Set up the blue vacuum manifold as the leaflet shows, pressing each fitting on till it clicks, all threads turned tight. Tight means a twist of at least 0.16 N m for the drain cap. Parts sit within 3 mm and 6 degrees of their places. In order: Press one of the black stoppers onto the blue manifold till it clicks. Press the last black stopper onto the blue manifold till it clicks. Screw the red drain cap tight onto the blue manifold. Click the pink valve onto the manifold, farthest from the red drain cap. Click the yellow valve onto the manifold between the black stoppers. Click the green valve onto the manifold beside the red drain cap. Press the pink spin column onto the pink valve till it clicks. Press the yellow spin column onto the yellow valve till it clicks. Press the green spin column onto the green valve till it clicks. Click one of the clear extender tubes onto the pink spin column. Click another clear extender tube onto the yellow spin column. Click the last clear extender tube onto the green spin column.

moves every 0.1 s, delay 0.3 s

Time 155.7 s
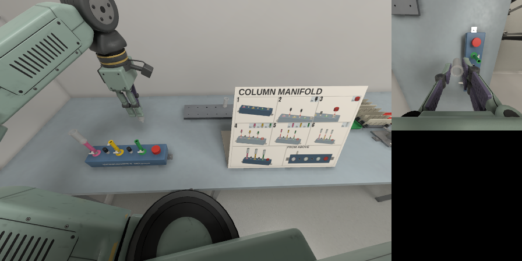C550 R451571335500600501503501400023e417542261 E490550

R472509479e503503471
R484511488e500507485
R494508496e499505495
Re500501499
R500501500
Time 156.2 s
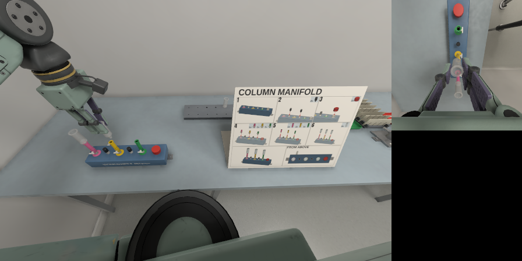C550 R431572320500600501503501400023e418542236 E490550

hold
hold
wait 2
R500502500
R500504500
R500505500
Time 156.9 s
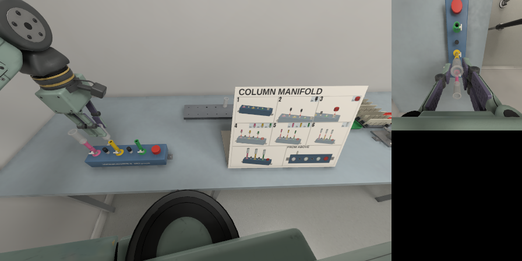C550 R429574319500600500503500400023e417543235 E490550

R500505500
R500505500
R500506500
R500506500
R500506500
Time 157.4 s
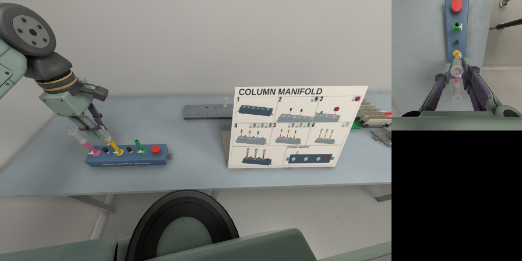C550 R429576319500600500503500400023e417544234 E490550

R500505500
R500506500
R500509500
R500511501
R500514501
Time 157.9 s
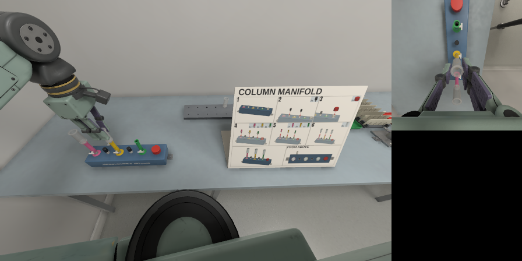C550 R429578319500600500503500400023e416546234 E490550

R500516501
R499501501500500500500
R499501501499500499500
hold
hold
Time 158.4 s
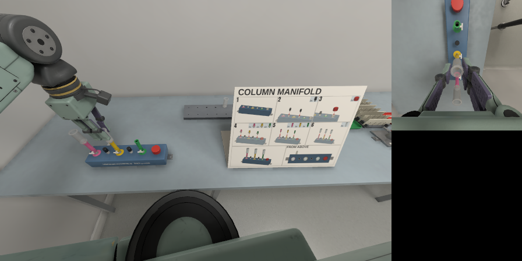C550 R429579319499600501503501400023e416546234 E490550

hold
R500501500500500500500
hold
hold
R500500500
hold
hold
R500499500
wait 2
R500499500500500500516
hold
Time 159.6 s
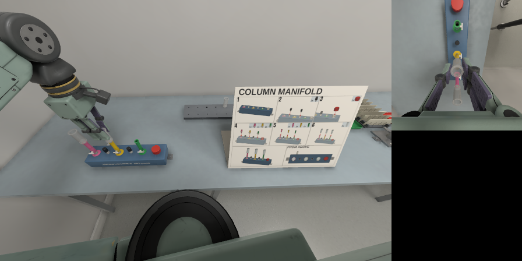C550 R429578319500600500503500400023e416546234 E490550

hold
hold
hold
hold
R500494499
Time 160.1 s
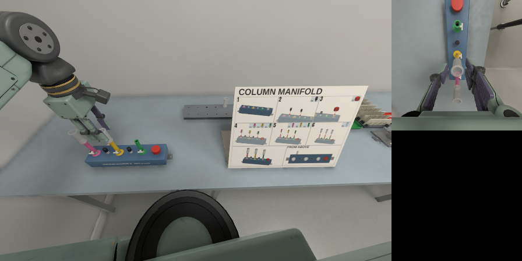C550 R429578319500600500503500400039e416546234 E490550

R500483500
R503478502
R508482505
R518487512
R532492522e500490528
